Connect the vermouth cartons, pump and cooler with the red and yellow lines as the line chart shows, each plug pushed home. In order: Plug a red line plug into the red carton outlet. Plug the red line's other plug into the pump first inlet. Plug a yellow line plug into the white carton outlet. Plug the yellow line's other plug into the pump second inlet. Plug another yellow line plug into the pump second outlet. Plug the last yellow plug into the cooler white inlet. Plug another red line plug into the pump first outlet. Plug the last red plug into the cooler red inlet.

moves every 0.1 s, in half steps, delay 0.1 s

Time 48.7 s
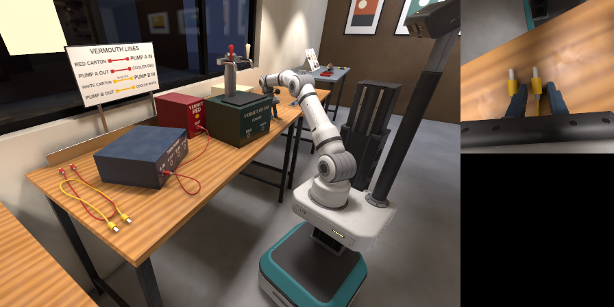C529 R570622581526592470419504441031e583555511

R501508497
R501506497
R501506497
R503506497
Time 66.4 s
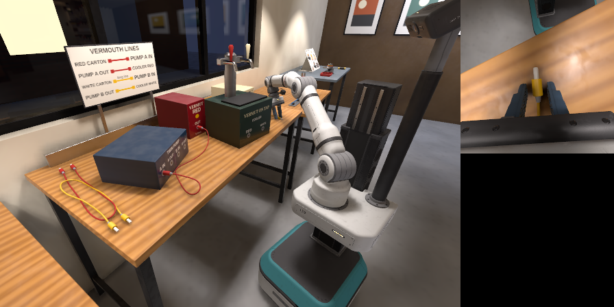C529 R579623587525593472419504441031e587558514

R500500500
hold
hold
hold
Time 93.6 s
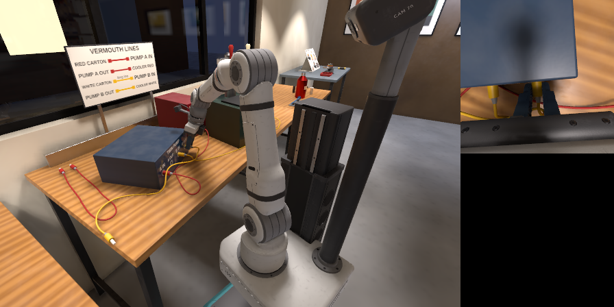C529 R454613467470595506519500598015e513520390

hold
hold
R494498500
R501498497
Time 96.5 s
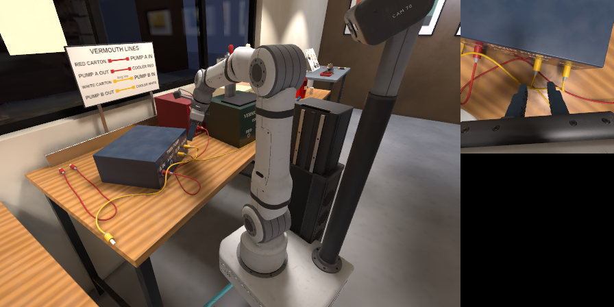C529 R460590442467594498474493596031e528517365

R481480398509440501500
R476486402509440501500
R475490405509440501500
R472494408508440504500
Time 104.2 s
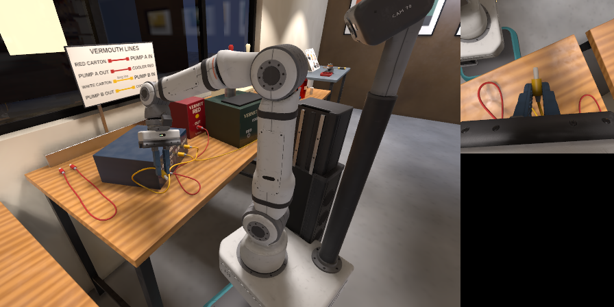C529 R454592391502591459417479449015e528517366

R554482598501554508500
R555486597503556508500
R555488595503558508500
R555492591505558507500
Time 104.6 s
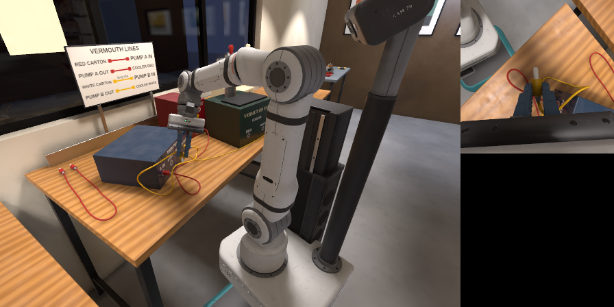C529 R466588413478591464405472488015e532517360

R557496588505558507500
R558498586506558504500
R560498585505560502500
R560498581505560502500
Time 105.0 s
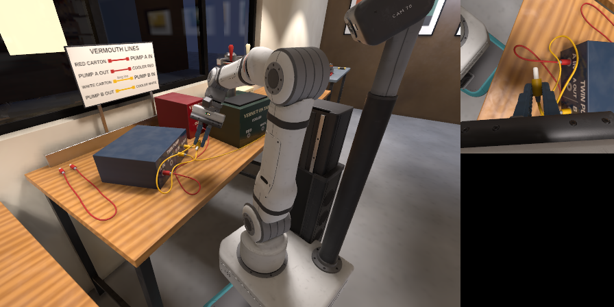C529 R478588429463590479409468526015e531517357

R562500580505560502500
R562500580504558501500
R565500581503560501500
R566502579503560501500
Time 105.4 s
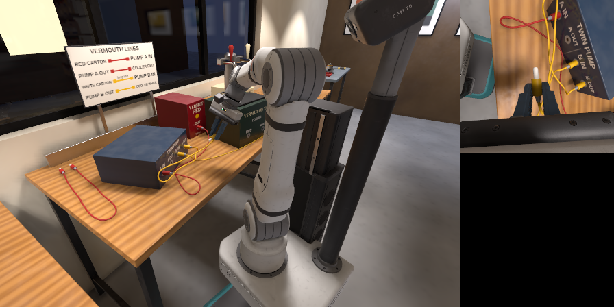C529 R489588443456590495424466556015e529517356

R568502578503560501500
R570502577503560501500
R573502576501560502500
R577504575501560502500
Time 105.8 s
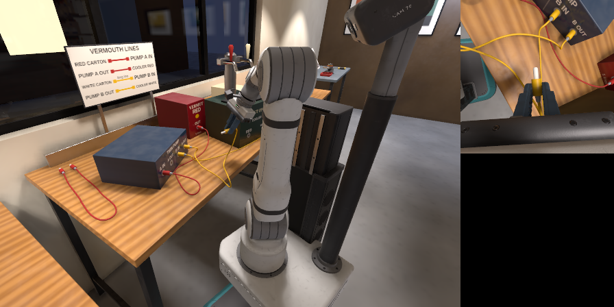C529 R503588458457589514454465581015e527517359

R579506574501560502500
R583506573501560502500
R587506571501560502500
R593510571502560499500
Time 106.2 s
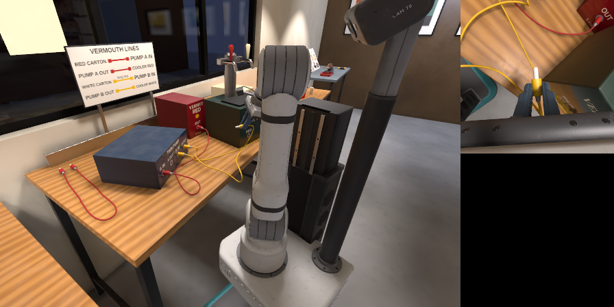C529 R521589474466588532495464593015e527517365

R597514570502560499500
R598522567503558501500
R600530567503556501500
R595540566503554501500
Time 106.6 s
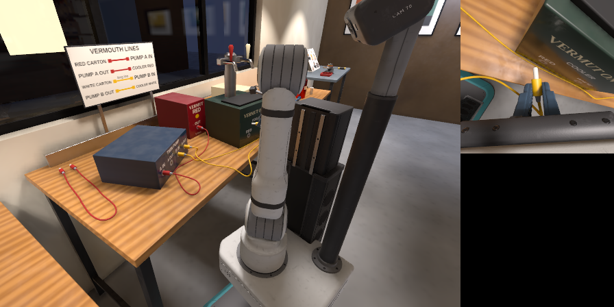C529 R541594488480588544532463587015e529517374

R588550569503550501500
R573560570503546501500
R561566570501540502500
R544564565501532502500
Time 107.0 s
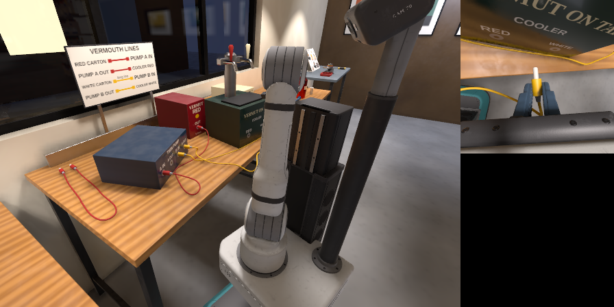C529 R554604499492587548555463575015e533519388

R527554558501524502500
R502536548501514502500
R485522537501506502500
R486508520501502502500
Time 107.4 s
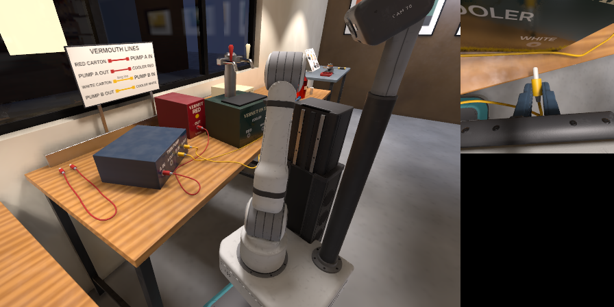C529 R556613509496587549563464569015e536523399

R492502507
hold
hold
hold
hold
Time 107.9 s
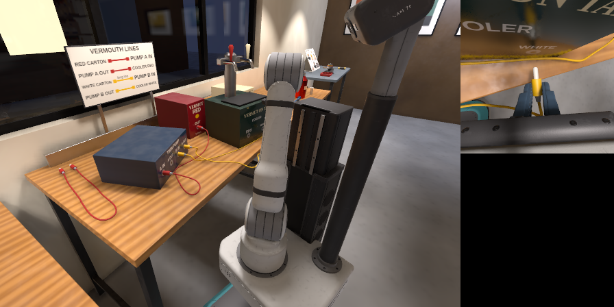C529 R555613510496587549564465568015e536523400

R500500500
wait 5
R497500503
R492498507
R490498508502498499500
R490498508
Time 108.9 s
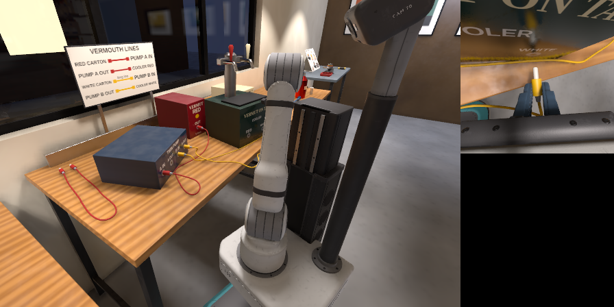C529 R553613512495587550563464569015e535523401

R490500508
R490498508500498500500
R490498508
R490498508
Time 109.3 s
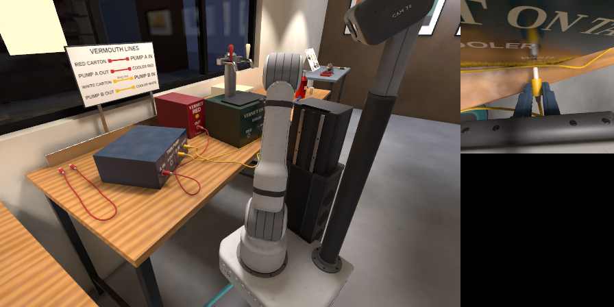C529 R552613513495587550562464569015e535523401

R490500508
R490500508
R492500507
R492500507
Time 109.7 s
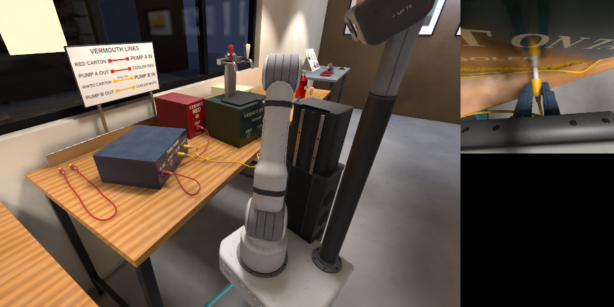C529 R550613515495587550562464569015e535524403

R492498507
R490500508
R489500510
R487500511
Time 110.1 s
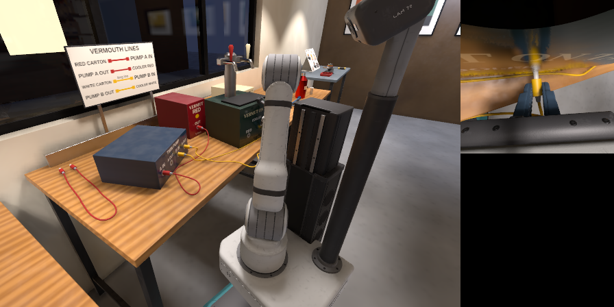C529 R548613516495587549562464569015e534524404

R489500510
R489500510
R485500512
R484500514
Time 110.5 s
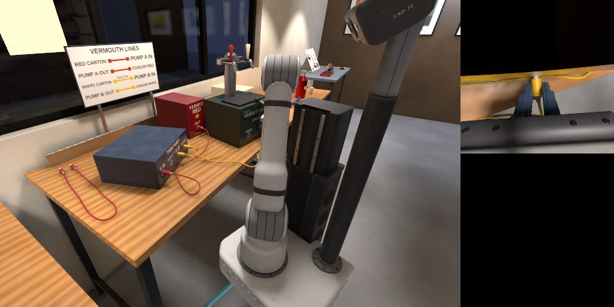C529 R547613517496587549563464569015e534525405

R482500515
R484500514
R482500515
R482500515503498503500
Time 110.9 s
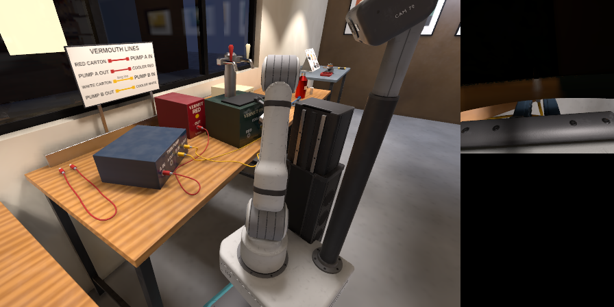C529 R547613517496587549563464569015e534525405

R497502503500500500500
R497500503503498501500
hold
hold
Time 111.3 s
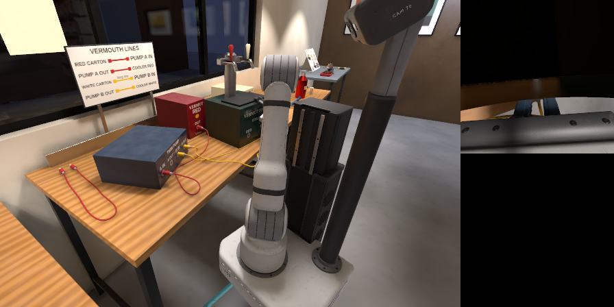C529 R547613517496587549562464569015e534525405

R497500503500500500500
hold
hold
R498500501503500501500
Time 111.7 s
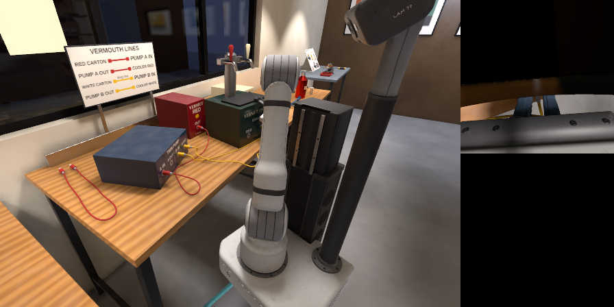C529 R547613517496587549562464569015e534525405

R501500497
R503500497
hold
hold
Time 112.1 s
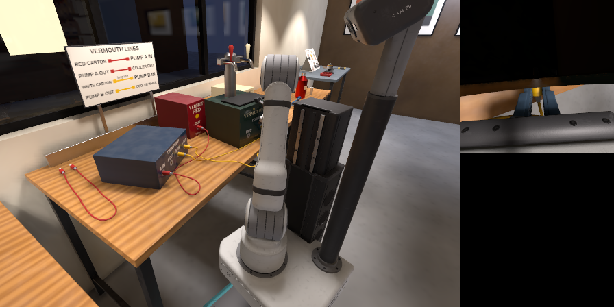C529 R547613517495586550563464569015e534524404

R500500500
hold
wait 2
R500500500500500500516
hold
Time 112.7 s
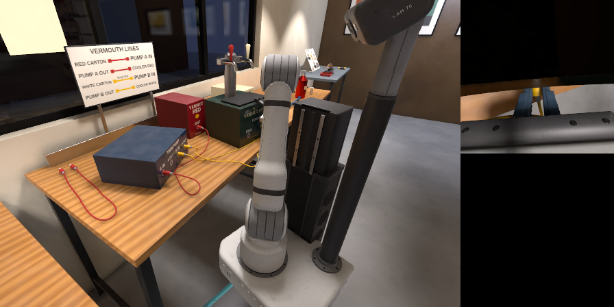C529 R547613517495587550563464569015e534525405

hold
hold
R501496497
R502480487
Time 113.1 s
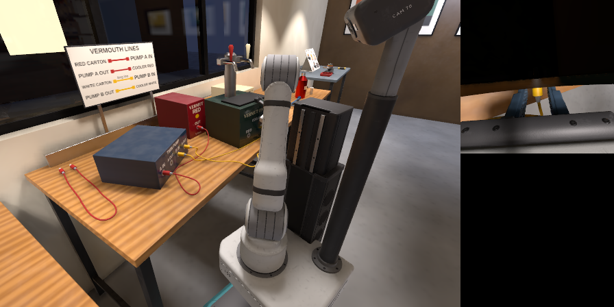C529 R547613517495587550563464569031e534524404

R501460472
R495438457
R490424446
R483414438
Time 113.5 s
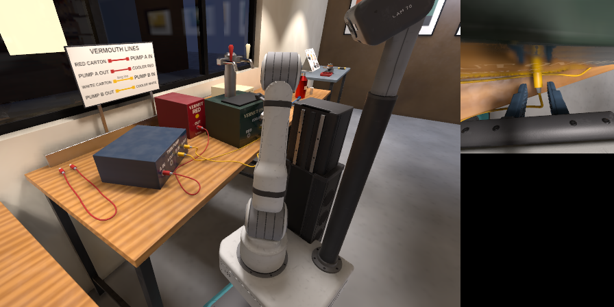C529 R547604511495586550563464569031e532521394

R477410434
R468412433498500501500
R459416432496500501500
R449420433496500501500
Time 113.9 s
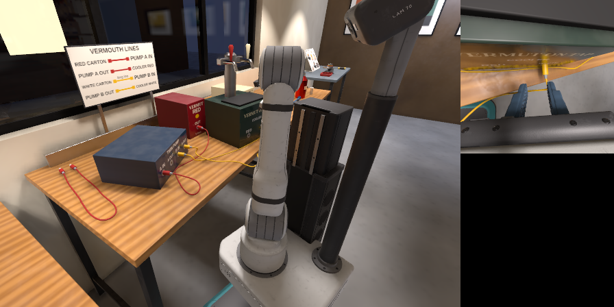C529 R540584496495587549563464569031e528517376

R439426435494500502500
R427436437495500504500
R417444438493500505500
R407454441491500505500
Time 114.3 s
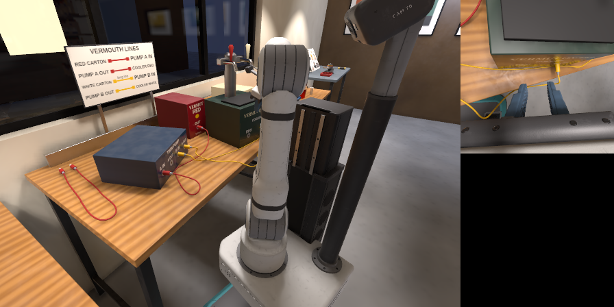C529 R527570483494588547564467570031e527517362

R400462446490500508500
R394472452490500508500
R390476454490498508500
R388484459490498508500
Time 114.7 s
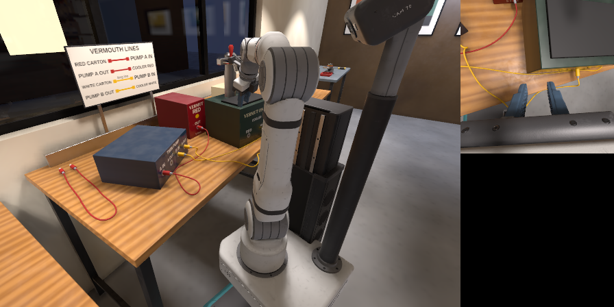C529 R506564472491591541565474571031e529517357

R386490460490500508500
R385494462492500507500
R384496465493498509500
R382498467494498508500
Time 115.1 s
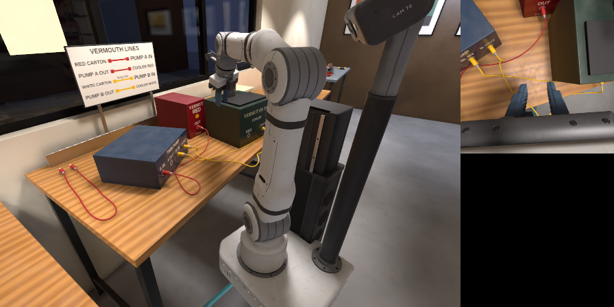C529 R487562465487592537567480572031e530517359

R381502470496500508500
R381506470499500509500
R382508472499500509500
R383508474500500511500
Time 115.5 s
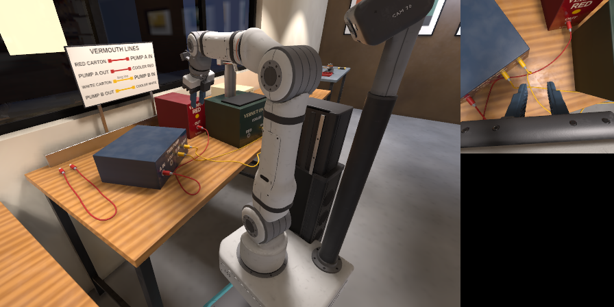C529 R461563458482592536568485572031e528517365

R381510474500500511500
R383512474499500509500
R381516474499500509500
R381520476
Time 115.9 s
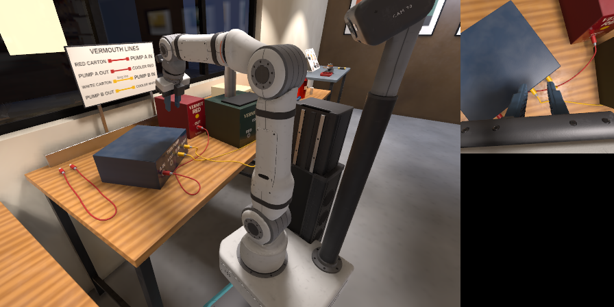C529 R437565452477591536569489572031e521517371

R383520475500500506500
R383522475498500507500
R383524475498498507500
R386526477498498505500
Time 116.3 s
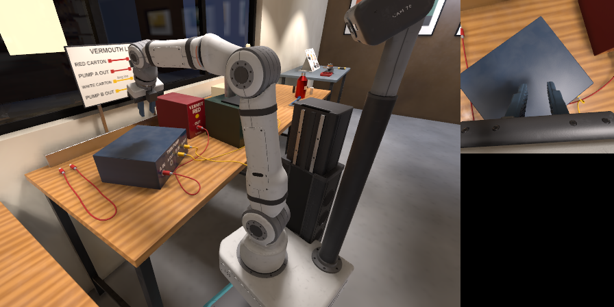C529 R414569447474590535569492572031e508519378

R388530476498500505500
R388534476498500505500
R390536475498500505500
R392540477498498505500
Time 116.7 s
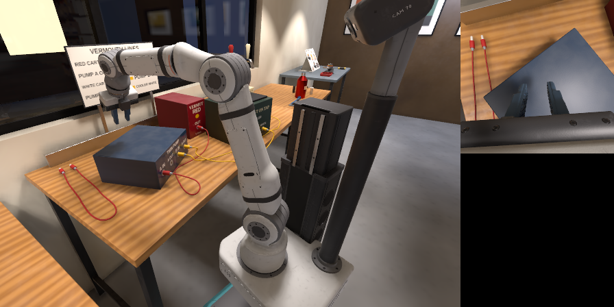C529 R391575442472590534570495572031e492525383

R395544478498498505500
R397548479497498503500
R397554479495498504500
R399558478
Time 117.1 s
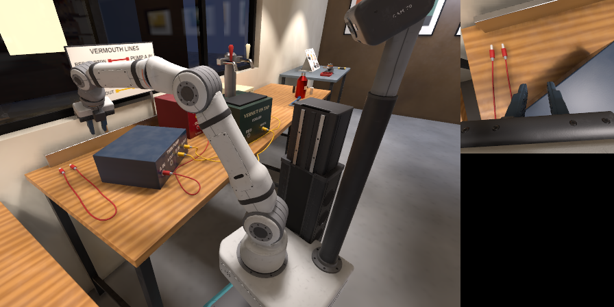C529 R370585438470590531569498572031e475534386

R402560480498500505500
R406566480498500505500
R409570483
R414572484497498503500
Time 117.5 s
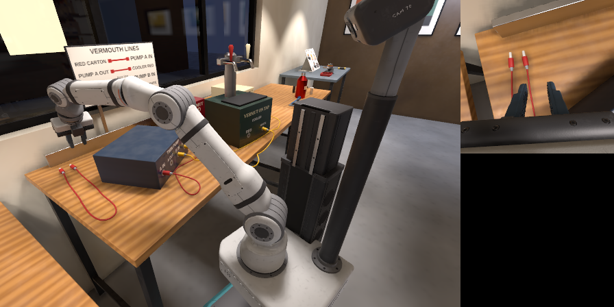C529 R351598434468590529569501572031e458547388

R419574486
R431570490
R442562493499500503500
R460550499
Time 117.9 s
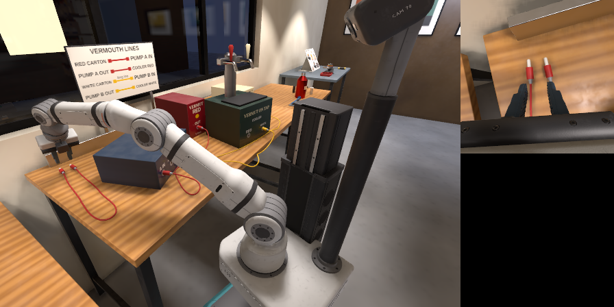C529 R336612431467590528568503573031e445564389

R474538505
R489520504
hold
R501498502
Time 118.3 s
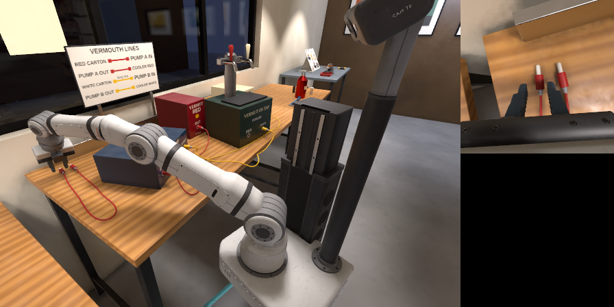C529 R333618432466590528568503573031e442569390

hold
hold
hold
R501502502498498501500
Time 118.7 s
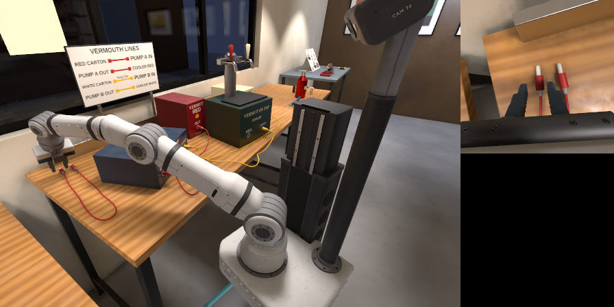C529 R333618432466590528568503573031e442569390

R501506504496498499500
R504506505494498500500
R504506505494498500500
R501508504
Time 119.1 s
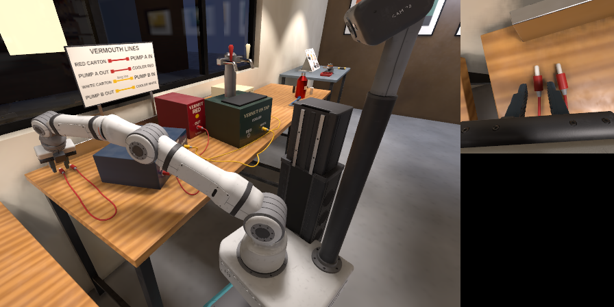C529 R333619433466591524567506574031e442569392

R497510503498500501500
R494512502
R497510503
R497512503
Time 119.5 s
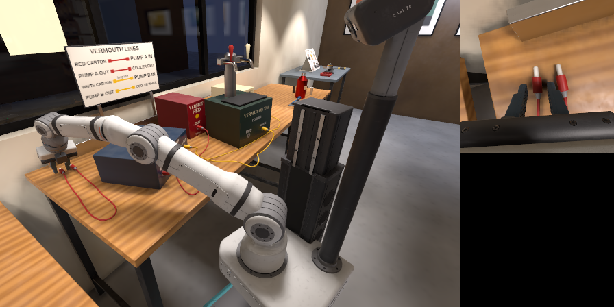C529 R332621434465591523567507574031e442571392

R496510501
R496506501
R498504501
R498506501
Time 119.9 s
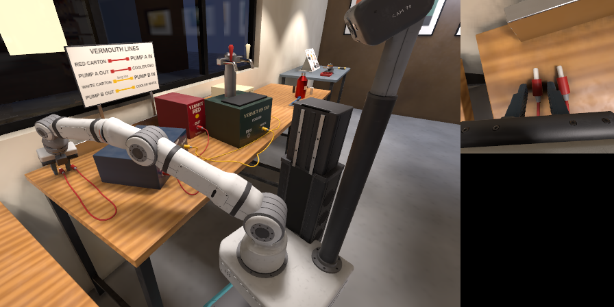C529 R332623434465591523567507574031e441572393

R499506503
R497506503
R500500500
hold
